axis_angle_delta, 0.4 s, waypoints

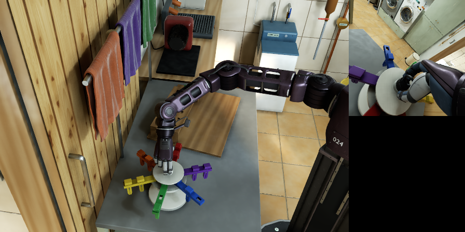R 513 -412 159, -1 -1 -100, 68 73 -1, 33, tips 12 16 104, 20 62 105, 6 62 105, -8 34 55, -18 33 49. Base. Camera 1052 212 1093, -51 -57 -65, -75 66 2

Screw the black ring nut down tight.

position: 0.1 0.1 -0.1; rotation: 0.03 -0.01 1.00 20.8; gripper: 2.2; thumb: 0.0 0.3 0.0; index: 0.0 -0.6 0.0; middle: 0.0 -0.7 0.0; ring: 0.0 0.0 0.0; little: 0.0 0.0 0.0
